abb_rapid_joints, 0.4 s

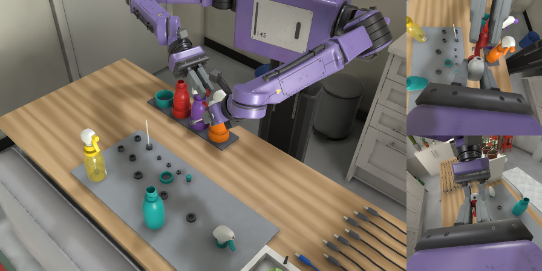R joints 95 55 91 114 97 33 -21, 538 -26 313, 39 82 -42, 91 -42 0, 14. L joints 117 14 46 65 25 -87 108, 552 4 251, -32 -64 -70, -90 44 1, 29. Torso joints 809. Base. Camera 1287 435 945, -63 -39 -67, -53 85 0
T_ROB_R: MoveAbsJ [94.8,55.2,90.6,113.9,97.3,32.9,-21.1], vmax, fine, tool0;
T_ROB_R: g_MoveTo 14.3;
T_ROB_L: MoveAbsJ [117.4,14.1,45.6,64.6,25.0,-87.1,108.0], vmax, fine, tool0;
T_ROB_L: g_MoveTo 28.7;
Set_torso [809.3];
Set_base [0.0,0.0,0.0];

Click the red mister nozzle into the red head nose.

T_ROB_R: MoveAbsJ [94.7,55.4,90.8,113.9,97.6,33.0,-21.5], vmax, fine, tool0;
T_ROB_R: g_MoveTo 0.4;
T_ROB_L: MoveAbsJ [117.4,14.0,45.6,64.5,24.9,-87.0,108.0], vmax, fine, tool0;
T_ROB_L: g_MoveTo 19.0;
Set_base [0.0,0.0,-0.9];
